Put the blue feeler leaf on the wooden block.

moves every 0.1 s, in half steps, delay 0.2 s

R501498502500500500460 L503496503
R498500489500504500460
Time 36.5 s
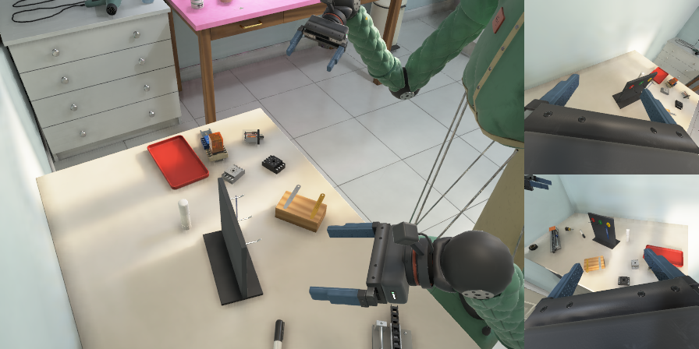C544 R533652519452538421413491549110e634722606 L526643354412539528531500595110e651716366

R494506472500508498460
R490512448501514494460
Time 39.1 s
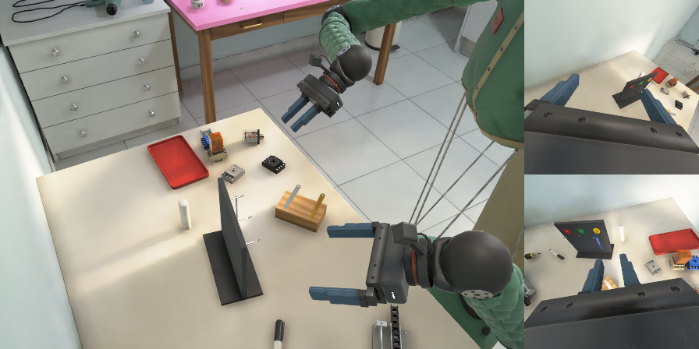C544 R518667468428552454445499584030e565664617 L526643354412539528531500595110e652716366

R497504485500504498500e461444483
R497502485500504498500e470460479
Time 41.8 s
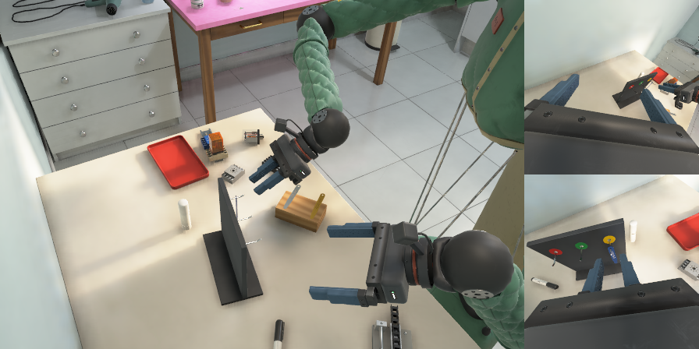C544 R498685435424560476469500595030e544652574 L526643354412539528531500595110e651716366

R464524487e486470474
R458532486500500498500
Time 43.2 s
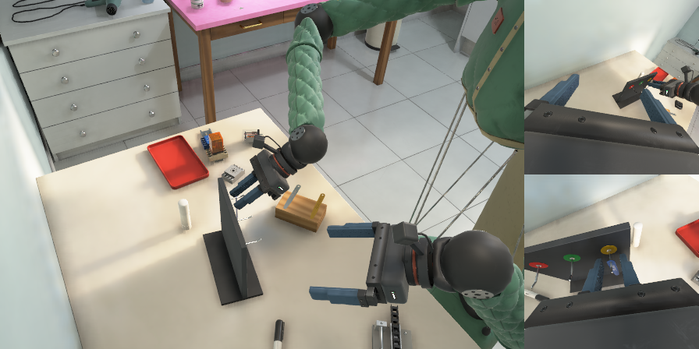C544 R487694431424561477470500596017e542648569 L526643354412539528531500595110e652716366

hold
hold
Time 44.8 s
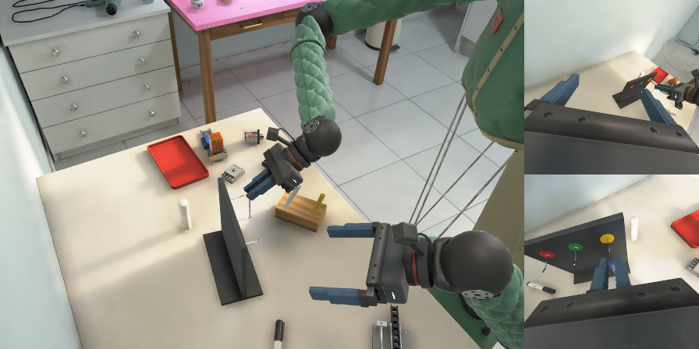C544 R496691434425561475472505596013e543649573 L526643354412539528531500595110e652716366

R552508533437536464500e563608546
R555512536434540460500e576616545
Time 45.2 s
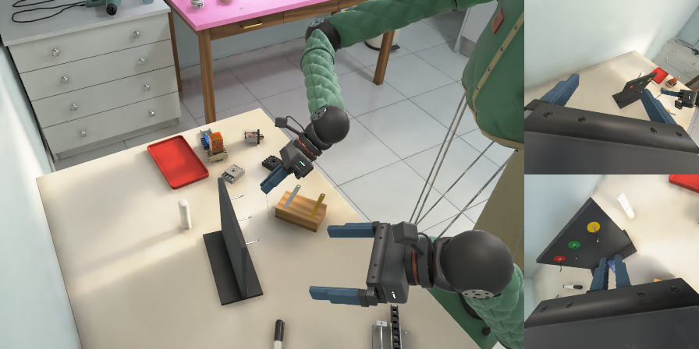C544 R507692440434566465503550587013e556671584 L526643354412539528531500595110e652716366

R552524539440544451500e594606527
R550524539445546448500e597600517
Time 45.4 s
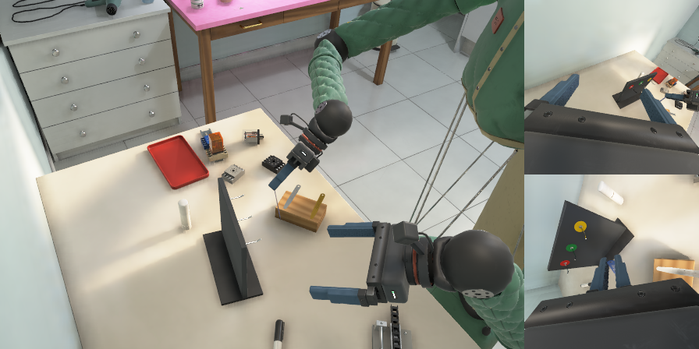C544 R512694444439568459525565572013e565682588 L526642354412539528531500595110e652716366

R548526540449548445500e599592509
R547528538451548445500e598586501
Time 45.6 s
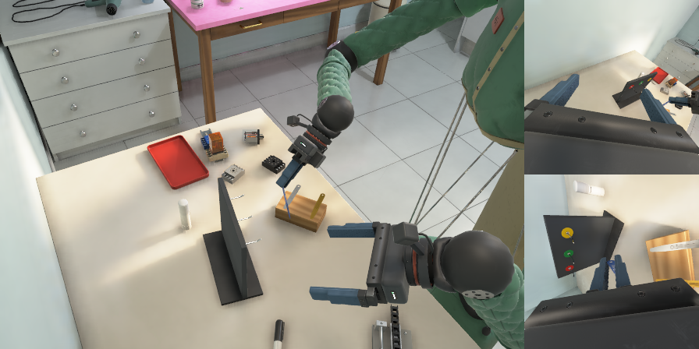C544 R517697448446571454548571552013e576693591 L526643354412539528531500595110e652716366

R547534538454550442500e602584495
R546536540459552441500e601578489
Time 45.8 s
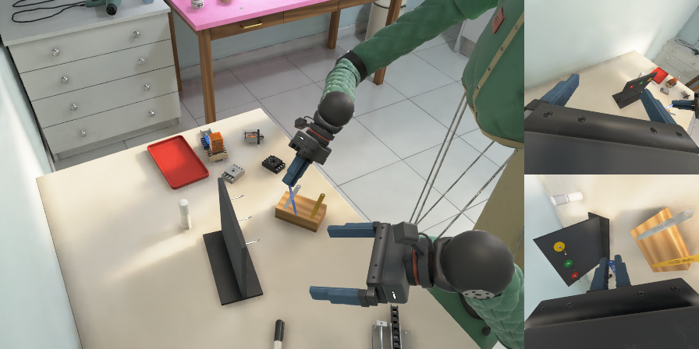C544 R522700452452573451569566530013e586702591 L526643354412539528531500595110e652716366

R543536537463552440500e597568480
R541538534467552441500e595562473
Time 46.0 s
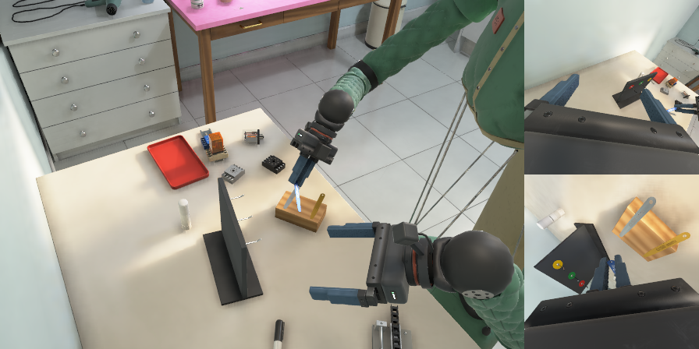C544 R526704456459575448585552506013e597710591 L526643354412539528531500595110e651716366

R536540531473550442500e588554467
R530540528480546448500e579546463
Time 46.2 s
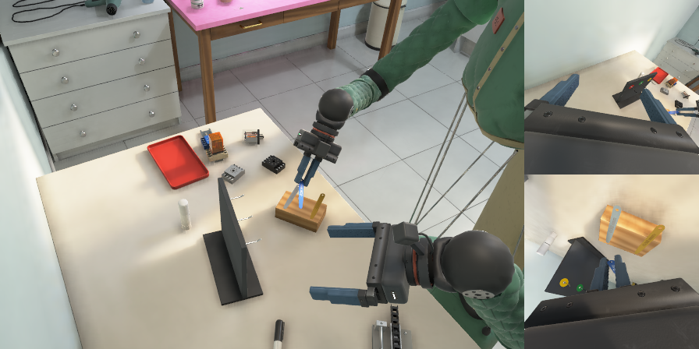C544 R530708459465576446594532484013e607717589 L526643354412539528531500595110e651716366

R520534519486532464500e570540455
R515534514491522477500e570538449
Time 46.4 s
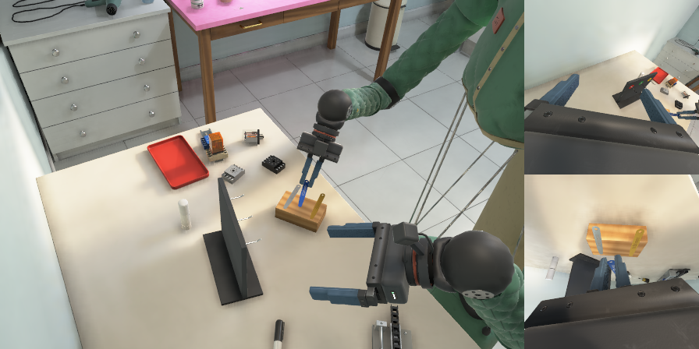C544 R533712462471578445594512467013e616722586 L526642353412539528531500595110e651716366

R508522508496510491500e542522463
R505514505
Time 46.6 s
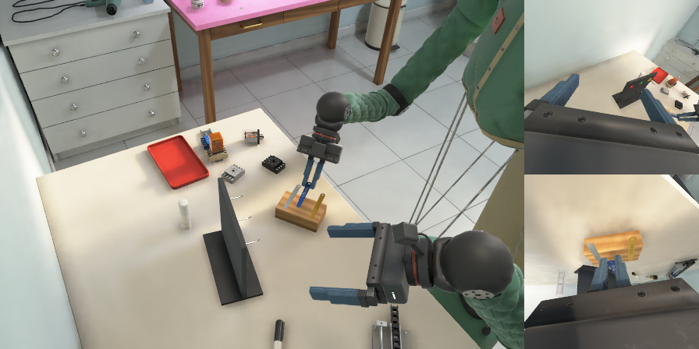C544 R535716464474579444591501459013e624726581 L526643354412539528531500595110e651716366

R501504502
hold
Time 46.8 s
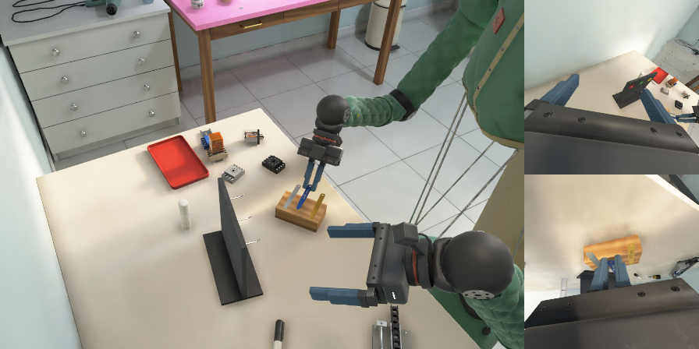C544 R535718464474579444590500457013e627727580 L526643353412539528531500595110e651716366

hold
hold
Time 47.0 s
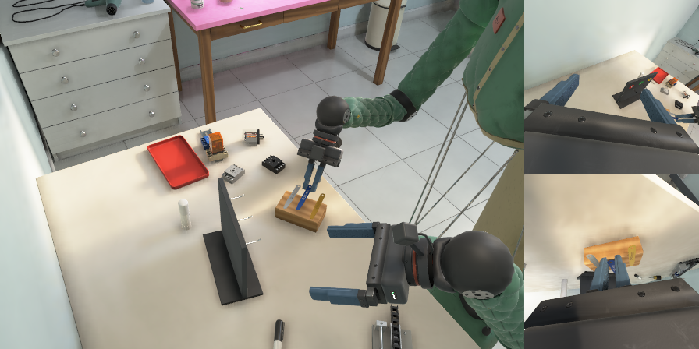C544 R535718464474579444590500457013e627727580 L526643354412539528531500595110e651716366

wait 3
R502498500
hold
hold
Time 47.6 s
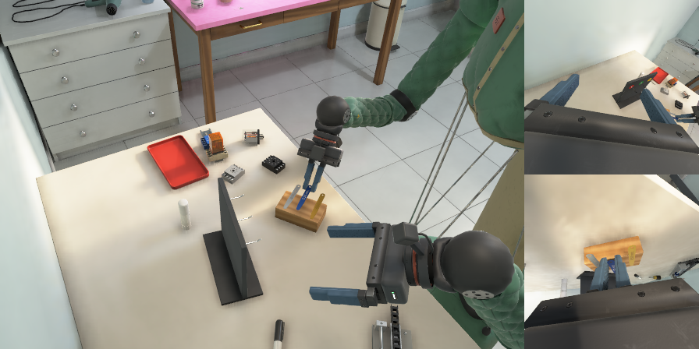C544 R535718464474579444591500458013e627727580 L526643353412539528531500595110e651716366

R502496500
hold
R502498500
R502504499500502498500
R503508497
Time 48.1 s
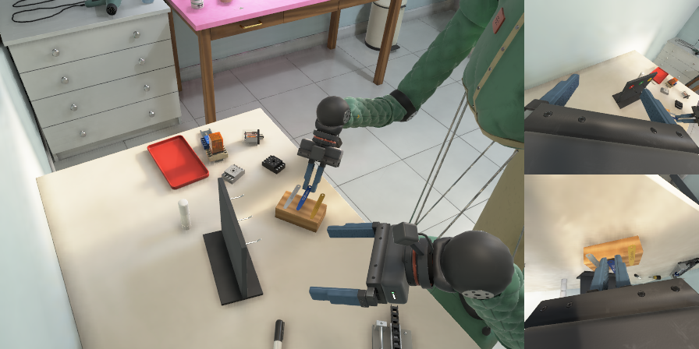C544 R535718464474579444591500458013e627727579 L526643353412539528531500595110e651716366

R503508497
R502508500502500500500
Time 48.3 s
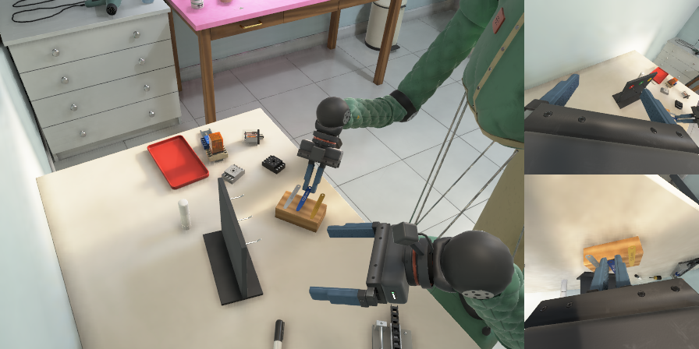C544 R535719463474579445590500457013e627728579 L526643354412539528531500595110e651716366

R502508500
R501508502
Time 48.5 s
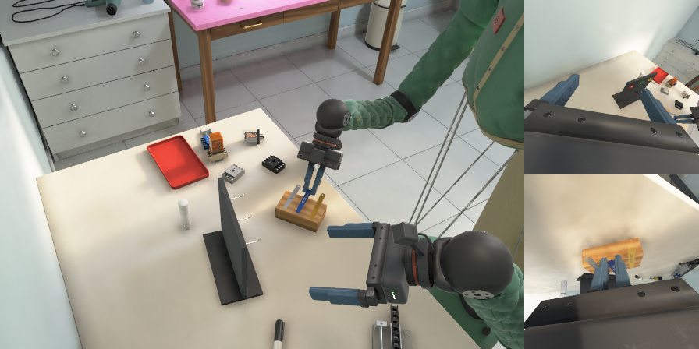C544 R535721463474579445590500457013e627728578 L526643353412539528531500595110e651716366

R501506502
R501504502
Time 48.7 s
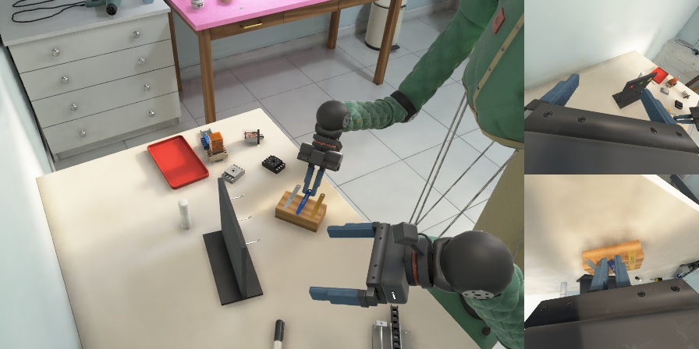C544 R535722463474580445590500457013e628728578 L526643354412539528531500595110e651716366

hold
hold
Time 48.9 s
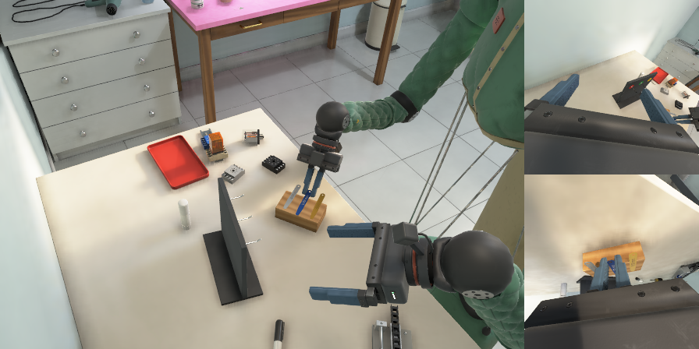C544 R535722463474580445590500457013e628728579 L526643354412539528531500595110e651716366

R502496500500500500513
hold
hold
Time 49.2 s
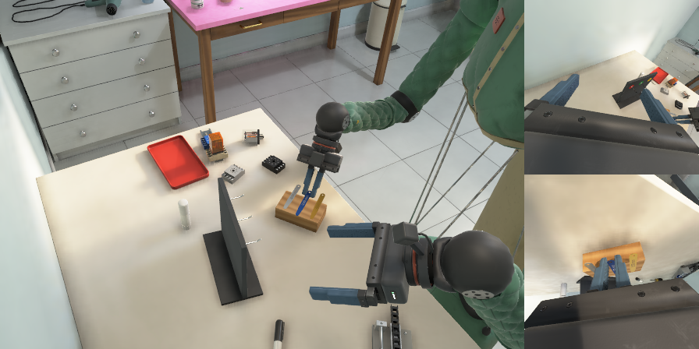C544 R535723463474580445590500457013e628728579 L526643353412539528531500595110e651716366

R501498502
hold
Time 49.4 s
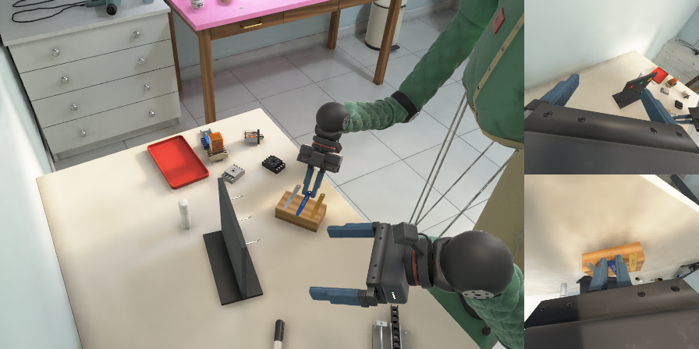C544 R535722463474580445590500457026e628728578 L526643353412539528531500595110e651716366

hold
R504490507
R507482512
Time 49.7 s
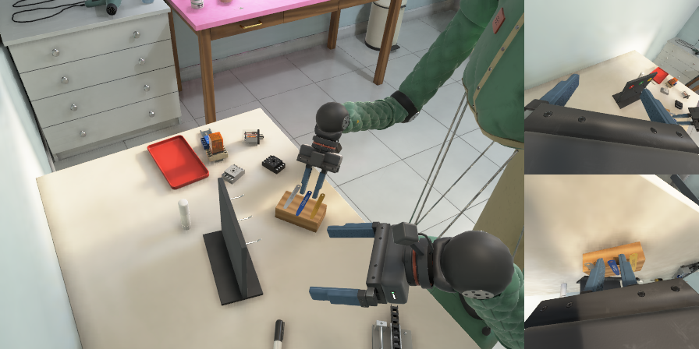C544 R535723463474580445590500457026e628728579 L526643354412539528531500595110e651716366

R512470519
R514460526
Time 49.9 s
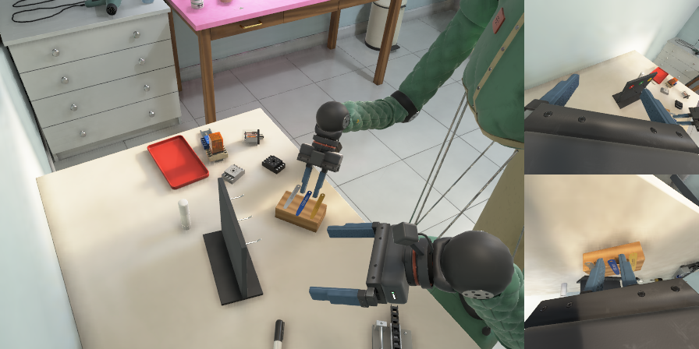C544 R536721464474580445590500457026e628728579 L526643353412539528531500595110e651716366

R516450535
R519444540e506502499
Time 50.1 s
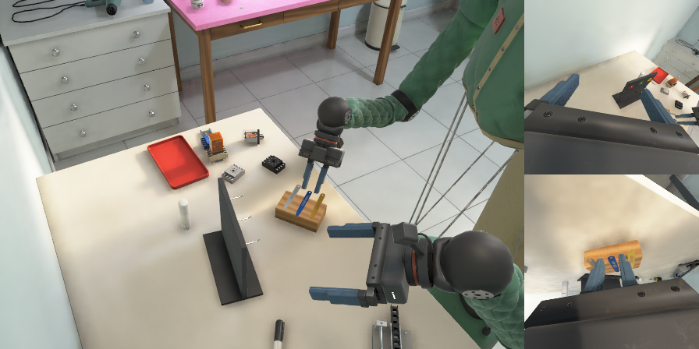C544 R537717466474580445590500457026e628728581 L526643353412539528531500595110e651716366

R520444538e517508479
R521446534e512506482
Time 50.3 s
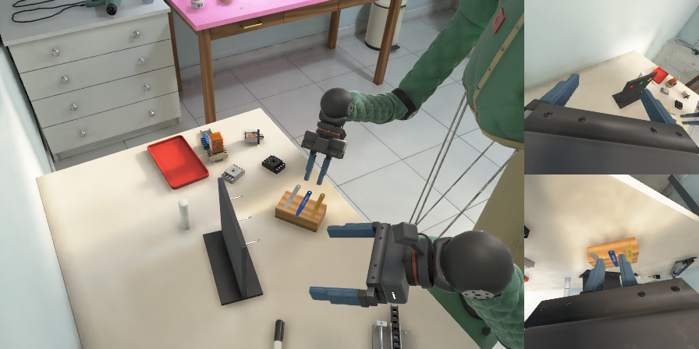C544 R538713469474579445590500457026e628727582 L526643354412539528531500595110e651716366

R516458528
R511468523
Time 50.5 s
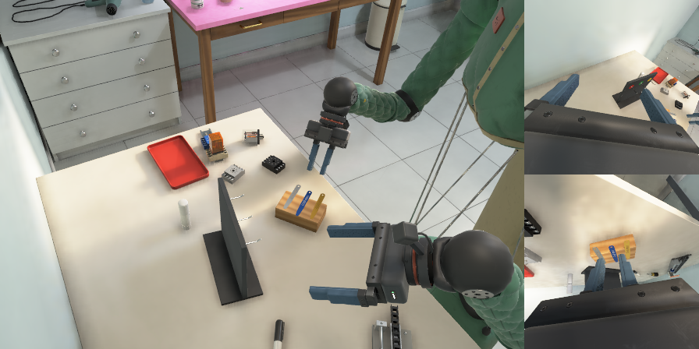C544 R541706474474579445590500457026e631728580 L526643353412539528531500595110e651716366

R505482514
hold
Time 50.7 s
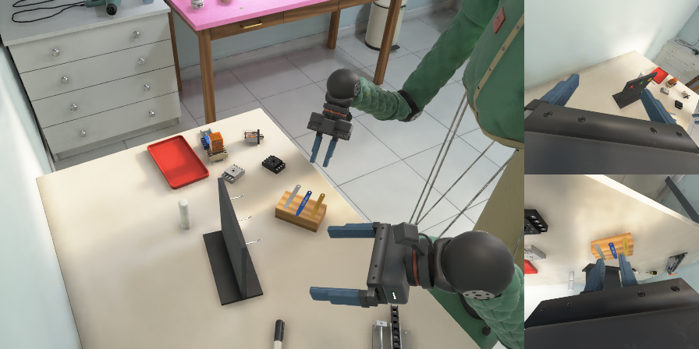C544 R542703476474580445590500457026e631728581 L526643353412539528531500595110e651716366

hold
hold
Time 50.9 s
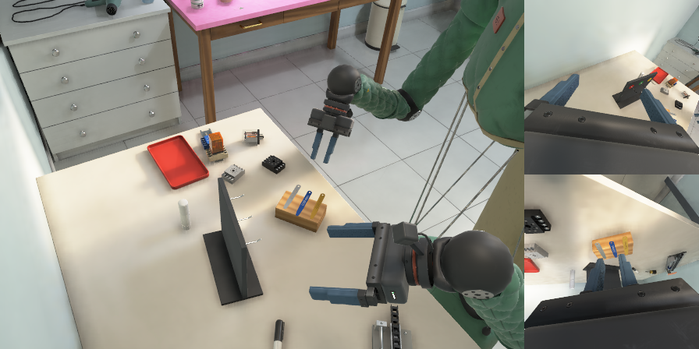C544 R542703477474580445590500457026e631728581 L526643354412539528531500595110e651716366

hold
hold
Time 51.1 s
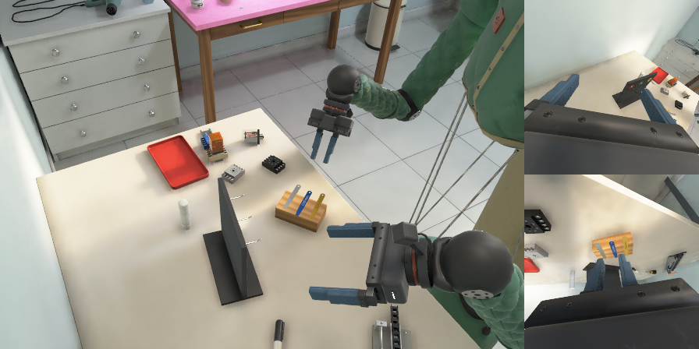C544 R542703477474580445590500457026e631728581 L526643353412539528531500595110e651716366

hold
hold
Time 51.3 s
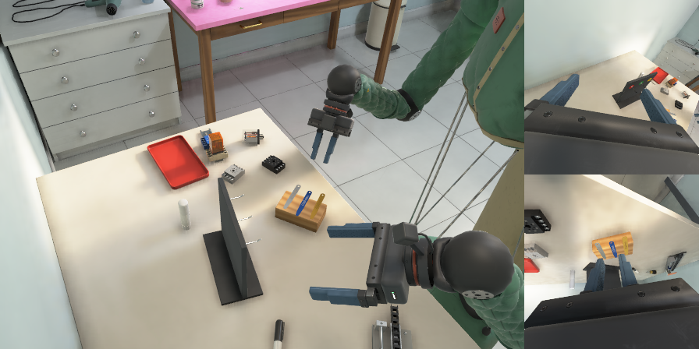C544 R542703476474580445590500457026e631728581 L526643353412539528531500595110e651716366

hold
hold
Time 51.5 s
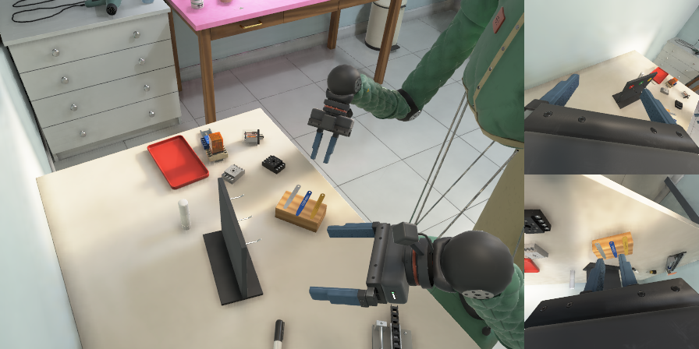C544 R542703477474580445590500457026e631728581 L526643354412539528531500595110e651716366

hold
hold
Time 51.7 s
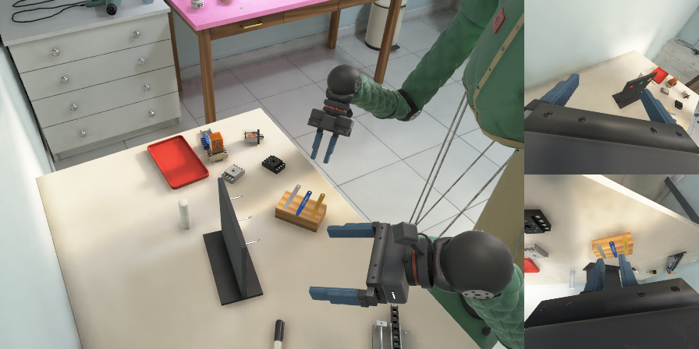C544 R542703477474580445590500457026e631728581 L526643354412539528531500595110e651716366

done
